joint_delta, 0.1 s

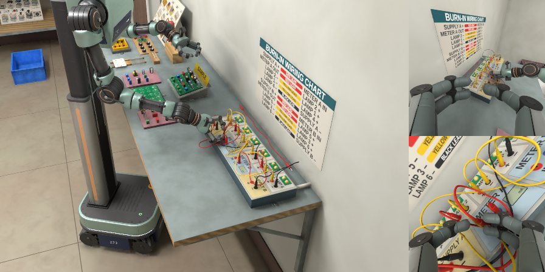R joints 3 -6 76 26 -30 93, 606 -132 83, 77 27 -57, -11 -83 -54, 19, tips 0 -20 130, 12 17 130, -12 17 130. L joints -32 21 139 48 -38 59, 420 147 325, 77 -54 -32, -58 -82 0, 18, tips 0 18 129, 12 -17 131, -12 -17 130. Torso joints 870. Base. Camera 800 -1676 1197, -15 80 -59, 98 18 0

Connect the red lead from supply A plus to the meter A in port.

R500501498504501498505t500501500i500505501m500507502 L501497500500498498501t500500500i500500500m500500500 B500500500
